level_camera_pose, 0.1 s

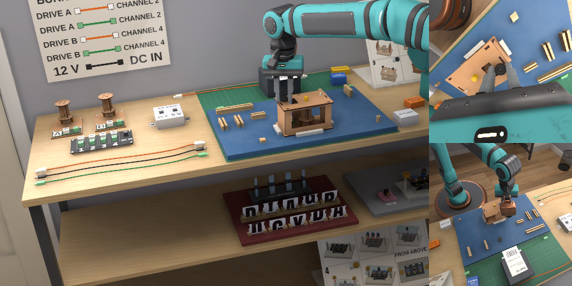R 144 687 1493, 0 100 0, -98 0 21, 24. Camera 808, -4 48 88, 100 8 0
R536672623500600500402500521024

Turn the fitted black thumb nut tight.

R536672623500600500433500574000
